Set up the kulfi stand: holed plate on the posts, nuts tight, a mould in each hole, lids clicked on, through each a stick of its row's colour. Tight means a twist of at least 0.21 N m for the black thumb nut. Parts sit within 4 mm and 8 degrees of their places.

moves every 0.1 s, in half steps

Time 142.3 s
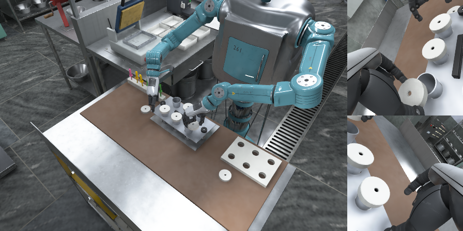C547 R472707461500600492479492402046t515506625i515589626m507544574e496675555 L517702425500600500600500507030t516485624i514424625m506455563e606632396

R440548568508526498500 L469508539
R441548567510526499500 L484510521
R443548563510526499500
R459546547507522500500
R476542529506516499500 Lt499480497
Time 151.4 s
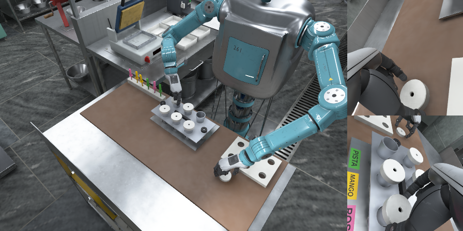C547 R500708470499600500519500402034t515511624i515576625m507545562e496672564 L550730376500600500600500507040t515491625i515416626m506456574e631641390

R500488500t500495500i500506500m500500501 L500510500t500497500i500504500
R500480500500498500500t500491500i500512500m500499505 Lt500497500i500504500
R501478496497498498500t500494500m500499506 Lt500497500i500505500
R502478489491498496500t500498500m500500506 L498494499t500497500i500505500
R505484474483500496500m500500506 L498472503t500496500i500506500
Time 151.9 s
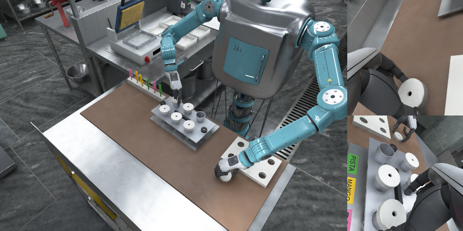C547 R501704469500600497520497402047t515504624i515588626m507544568e495671564 L550731376500600500600500507033t515488625i515422626m506456574e631642390

R507492464481500497500m500500505 L498446511i500504499e508452488
R507500464482500495500m500500504 L491428532t501488499i501511498m500500498e503432488
R505506474486500496500 L482422555t502481497i502518496m500500497
R503516488491500499500 L474438582t502480496i502518496m500500497
R501524496 L471460598t501479496i502520496m500500497
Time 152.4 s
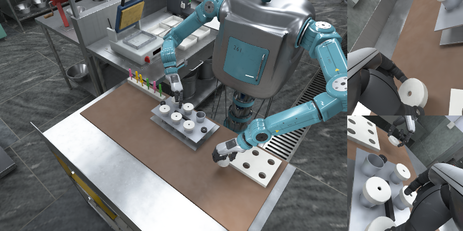C547 R502703461503599483520483403048t515504624i515589625m507544574e498675562 L546714387500600500600500507030t515486624i515424625m506456571e631628388

R500528500500500500500t500501500 L469472604i502521496m500500497
R500532500 L467476603m500500497
Rt500502500 L463476603m500500497
L464476604e453510509
R501512503t500503501 L464476604m500500497e446506512
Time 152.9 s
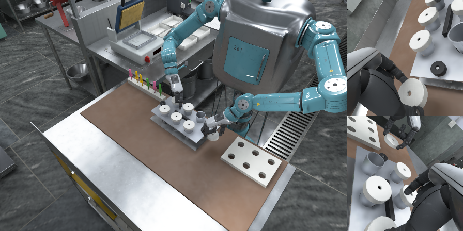C547 R502704461502599485519485403048t515504624i515589625m507544574e498675561 L538707415500600500600500507030t515486624i515425625m506456567e624631389

R499492504 L464476604e440508518
R491476513497500498500 L466476605m500500497e434510523
R482468531500500500500 L469478600e431508528
R467480557503500502500t500499500 L477492581
R452494579506500502500e493448575 L482508555m500499499
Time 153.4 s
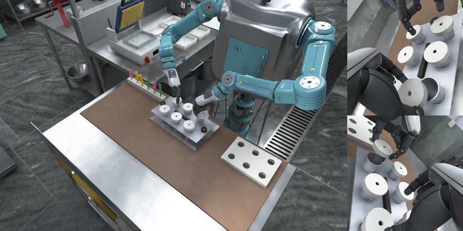C547 R498700468502599486519486403045t515506625i515589625m507544574e495670567 L530702441500600500600500507030t515486624i515425625m506456563e607633395

R446500589507500500500e496436582 L491510528
R445502593507500500500e498428578
R443504592508500503500
R447502587508500503500
R455500571506500502500
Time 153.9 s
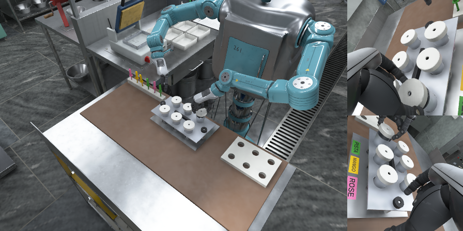C547 R483700492501600492519492402046t515505625i515589625m507544574e495651588 L528703444500600500600500507031t515486624i515425625m506455563e605635397

R466502554506500502500
R482502531
R495502511503500499500
hold
hold
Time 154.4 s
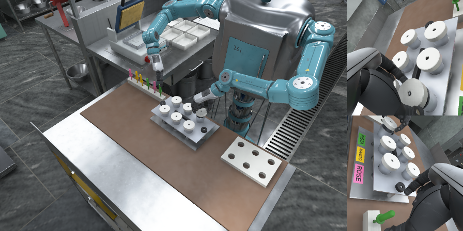C547 R479700500500600495520495402046t515505625i515589625m507544574e497648591 L528703444500600500600500507031t515486624i515425625m506455563e605635397

R500500500
Rt500498500i501503500m499499504
Rt500492500i503508500m499501521
Rt500487500i505514500m498522542
Rt500485498i505510499m498555544
Ri504509499m499553528
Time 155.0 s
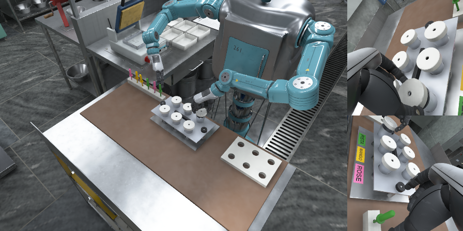C547 R479700500500600495520495402075t515493624i519601625m504565617e497647591 L528703444500600500600500507031t515486624i515425625m506455563e605635397

Rm500539509
Rm500518500
hold
hold
hold
Rt500506501i500495501m500498500
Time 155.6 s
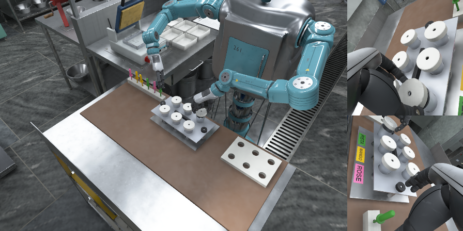C547 R479700500500600495520495402096t515488623i521606624m504606625e497647591 L528703444500600500600500507031t515486624i515425625m506455563e605635397

Rt500513502i500488502m500493500 L503504499500500507500
Rt500516501i500484501m500488500 L506510502498500518500
Rt500514500i500487500m500488500 L509512501499500523500
Rt500511500i500489500m500488500 L507510500499500519500
Rt500512500i500488500m500488500 L504510501499500512500
